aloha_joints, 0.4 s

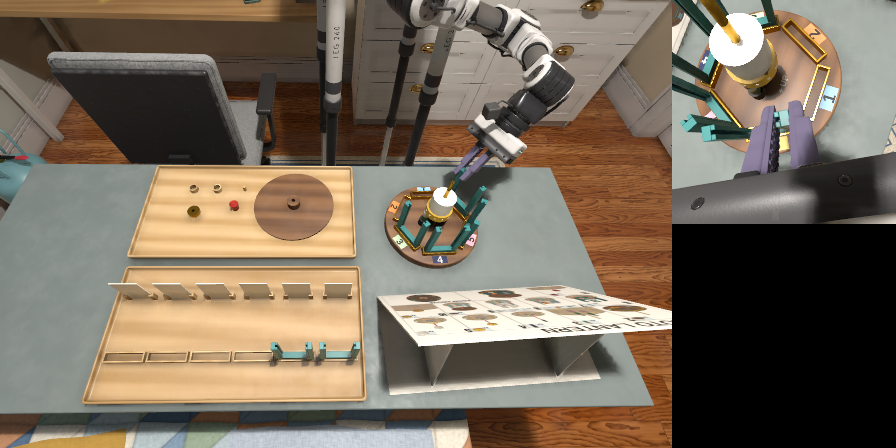R joints -109 67 91 137 83 77 38, 548 77 931, 24 -55 -80, -91 -42 1, 10. Torso joints 679. Base. Camera 984 -285 1509, -50 9 -86, 14 99 2
[-1.898, 1.170, 1.582, 2.398, 1.451, 1.350, 0.658, 0.09, 0.679, 0.000, 0.000, 0.000]

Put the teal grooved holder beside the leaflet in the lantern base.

[-1.903, 1.166, 1.594, 2.397, 1.459, 1.347, 0.664, 0.00, 0.678, 0.000, 0.000, -0.001]
